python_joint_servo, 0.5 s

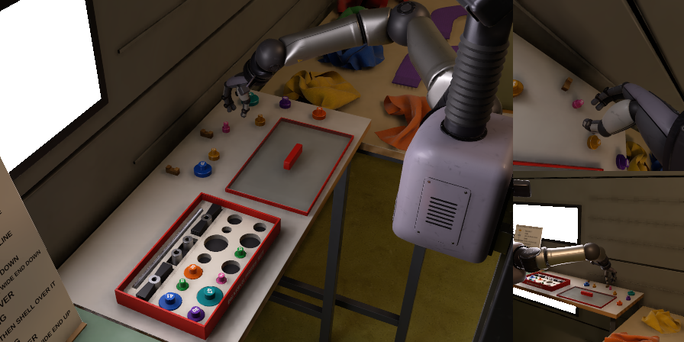R joints 110 56 54 89 68 49 -117, 599 -289 65, 0 1 -100, 95 -30 -1, 27, tips 13 19 104, 20 59 105, 5 59 106, -8 34 56. Torso joints 809. Base. Camera -40 882 914, 35 -71 -61, -89 -45 0
arm.servo_j([1.922, 0.969, 0.950, 1.547, 1.195, 0.862, -2.048])
arm.gripper.move(0.027)
arm.move_thumb(0.013, 0.019, 0.104)
arm.move_index(0.020, 0.059, 0.105)
arm.move_middle(0.005, 0.059, 0.106)
arm.move_ring(-0.008, 0.034, 0.056)
torso.move(0.809)
base.move(0.000, 0.000, 0.000)

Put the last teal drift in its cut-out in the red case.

arm.servo_j([1.797, 0.895, 0.979, 1.082, 1.333, 0.856, -2.121])
arm.move_ring(-0.009, 0.034, 0.055)
